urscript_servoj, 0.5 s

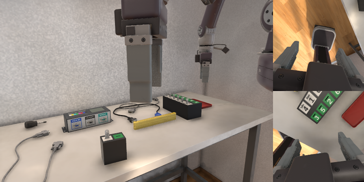R joints 60 23 26 104 0 26 -60, 243 -499 201, -1 0 -100, 0 -100 0, 94. L joints -8 12 17 114 0 37 8, 393 144 290, -1 0 -100, 0 -100 0, 94. Torso joints 858. Base. Camera 339 415 346, 26 -94 -23, -97 -26 -3
servoj([1.0519, 0.4089, 0.4612, 1.8121, -0.0007, 0.4610, -1.0522]) # right
rq_move(0) # right
servoj([-0.1385, 0.2030, 0.2945, 1.9930, -0.0008, 0.6510, 0.1391]) # left
rq_move(0) # left
set_torso([0.858])
set_base([0.000, 0.000, 0.0000])

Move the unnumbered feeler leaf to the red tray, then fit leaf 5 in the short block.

servoj([1.0511, 0.4057, 0.4624, 1.8154, 0.0003, 0.4591, -1.0516]) # right
servoj([-0.1375, 0.2009, 0.2950, 1.9954, -0.0003, 0.6496, 0.1375]) # left
set_base([0.025, 0.009, 0.0001])
